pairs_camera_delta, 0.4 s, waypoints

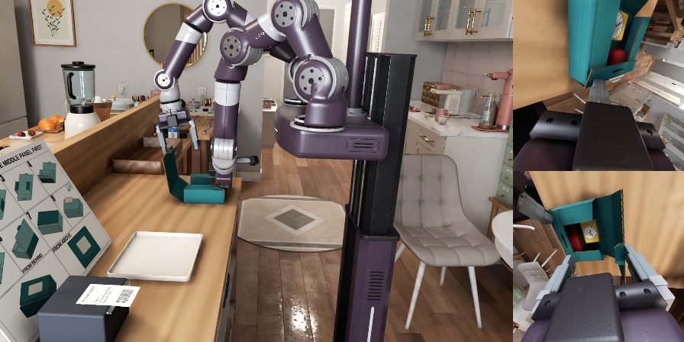R -250 -77 1420, 16 95 28, -99 16 3, 94. L -101 41 1383, -5 47 88, 2 -88 47, 0. Base. Camera 498, 4 -96 -28

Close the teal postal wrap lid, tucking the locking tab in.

R: position x=+73 y=-6 z=+0 rotation rx=-0.3 ry=-0.5 rz=+1.5 | L: position x=+1 y=+6 z=+1 rotation rx=-0.8 ry=-0.1 rz=-0.4 | base forward=+0 left=+0 turn_left=+0.0
